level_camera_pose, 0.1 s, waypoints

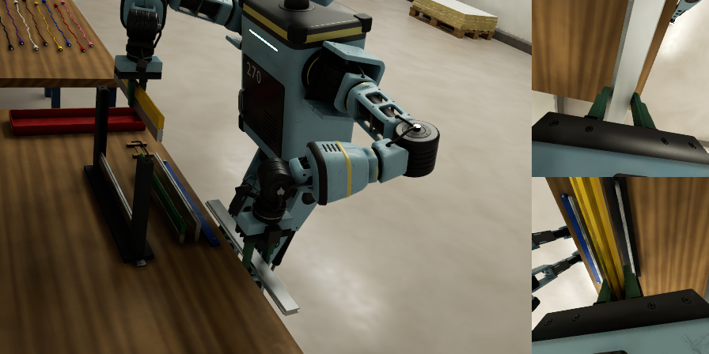R -233 600 1342, 0 100 1, -88 0 -47, 14. L 126 740 937, 0 100 0, 88 0 48, 38. Base. Camera 946, 10 49 87, 98 -20 0
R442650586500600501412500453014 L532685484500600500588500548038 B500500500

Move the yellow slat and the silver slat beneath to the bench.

R445651588501600501412501453000 L532685484499600500588500548000
